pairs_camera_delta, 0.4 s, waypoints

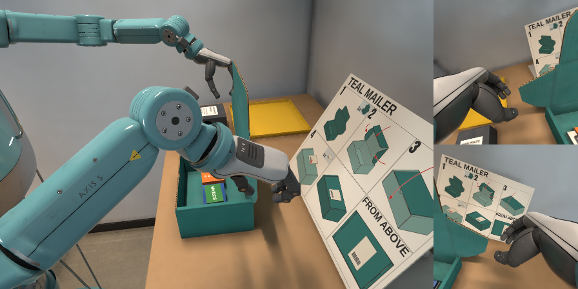R 74 74 468, 15 60 79, 98 2 -19, 27, tips 15 27 124, 21 67 125, 4 70 125. L 24 -153 852, 20 97 16, -94 24 -24, 32, tips 15 -23 124, 21 -70 125, 4 -70 125. Base. Camera 512, -9 -85 -52

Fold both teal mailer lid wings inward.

R: position x=+0 y=+0 z=+0 rotation rx=+0.1 ry=+0.0 rz=+0.0 grip=+5 thumb thumb_x=-1 thumb_y=-3 thumb_z=+1 index index_x=+0 index_y=+3 index_z=+1 middle middle_x=+0 middle_y=+1 middle_z=+1 | L: position x=+19 y=-3 z=+4 rotation rx=+0.8 ry=+0.8 rz=+0.5 grip=-1 thumb thumb_x=+0 thumb_y=+0 thumb_z=+0 index index_x=+0 index_y=+0 index_z=+0 middle middle_x=+0 middle_y=+0 middle_z=+0 | base forward=+0 left=+0 turn_left=+0.0
